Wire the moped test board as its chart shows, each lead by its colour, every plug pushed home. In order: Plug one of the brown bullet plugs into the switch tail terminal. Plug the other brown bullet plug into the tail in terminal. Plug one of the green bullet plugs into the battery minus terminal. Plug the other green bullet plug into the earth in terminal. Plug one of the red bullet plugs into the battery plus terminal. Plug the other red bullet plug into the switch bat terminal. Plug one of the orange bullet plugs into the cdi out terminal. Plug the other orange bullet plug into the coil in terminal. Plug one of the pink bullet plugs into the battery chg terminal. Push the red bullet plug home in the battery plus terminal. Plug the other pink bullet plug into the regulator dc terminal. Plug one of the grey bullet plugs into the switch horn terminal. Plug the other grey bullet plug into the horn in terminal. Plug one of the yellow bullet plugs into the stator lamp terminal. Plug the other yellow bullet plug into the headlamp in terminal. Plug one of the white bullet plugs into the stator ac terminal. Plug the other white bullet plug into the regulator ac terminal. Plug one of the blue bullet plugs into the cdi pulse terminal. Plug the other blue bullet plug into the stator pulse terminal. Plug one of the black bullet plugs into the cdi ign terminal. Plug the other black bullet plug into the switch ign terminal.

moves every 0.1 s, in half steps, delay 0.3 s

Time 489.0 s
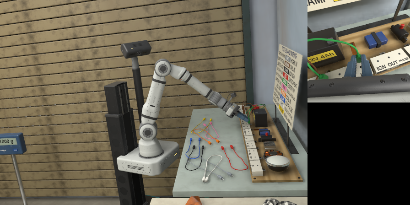C514 R619662705573558464456499410011e502570727

R502502501
R504504502
R504514502
R502522501
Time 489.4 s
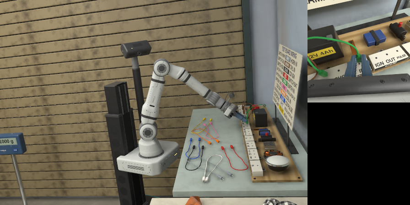C514 R617662705573558464456499410011e501570727

R503532499
R508546497502500501500
R513546495
R513544495
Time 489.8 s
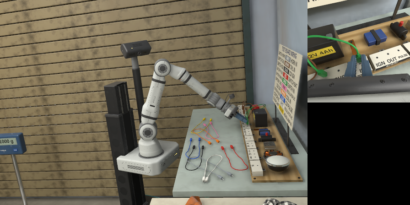C514 R617664705573557463456499410011e503570727

R513542495
R512538497
R504518500
R498496504
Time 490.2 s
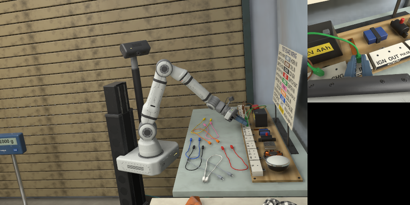C514 R617667705575555463456500410011e506572727

R496494505
hold
hold
R497498501500500500500
